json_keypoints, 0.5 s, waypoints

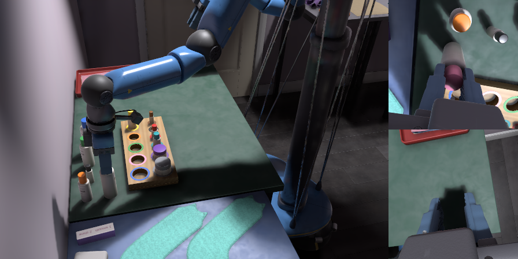R 415 -64 1006, 40 29 -87, 59 -81 0, 30. L 337 706 907, 4 4 -100, 59 -81 -1, 23. Base. Camera -150 1286 1565, 30 -74 -60, -92 -38 1
{"right": {"points": [367.1, -99.1, 1110.5, 400.4, -43.9, 1006.2, 430.0, -84.6, 1006.3]}, "left": {"points": [331.7, 701.3, 1027.0, 349.6, 688.3, 907.1, 323.9, 723.1, 907.3]}, "base": [0.0, 0.0, 0.000]}

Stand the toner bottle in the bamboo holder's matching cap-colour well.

{"right": {"points": [367.3, -99.5, 1110.7, 400.6, -44.3, 1006.4, 430.2, -85.0, 1006.4]}, "left": {"points": [331.3, 695.3, 1058.0, 348.5, 683.7, 938.1, 324.5, 716.3, 938.3]}}
